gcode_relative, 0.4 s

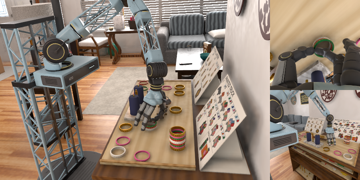R 621 17 43, -5 -10 -99, -50 -86 12, 0, tips 0 -14 158, 30 98 175, 0 8 161, -30 98 175. Base. Camera 1045 -1046 723, -41 82 -40, 91 41 -7

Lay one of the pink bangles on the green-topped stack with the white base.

G91 G1 X0.0 Y0.0 Z0.0 A0.0 B0.0 C0.0 S14.8
M100 (thumb) 0.0 -7.0 -0.1
M100 (index) 0.0 20.8 -13.3
M100 (middle) 0.0 9.0 0.2
M100 (ring) 0.0 21.0 -13.1
